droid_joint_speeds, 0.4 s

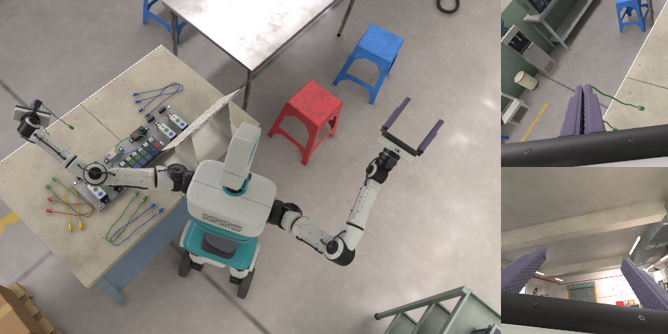R joints 38 144 -18 104 -16 -25 -14, 382 -535 861, 74 -25 63, -13 -96 -23, 128. L joints 71 118 -56 42 119 -64 110, 157 929 394, 67 49 -56, 30 -87 -39, 2. Torso joints 389. Base. Camera -581 -115 1995, 44 5 -90, 31 -94 10

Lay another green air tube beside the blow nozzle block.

[0.00, 0.00, 0.00, 0.00, 0.00, 0.00, 0.00, 0.00, 0.03, -0.06, -0.33, -0.43, -0.04, 0.31, 0.19, 0.97, 0.000, 0.000, 0.000, 0.000]
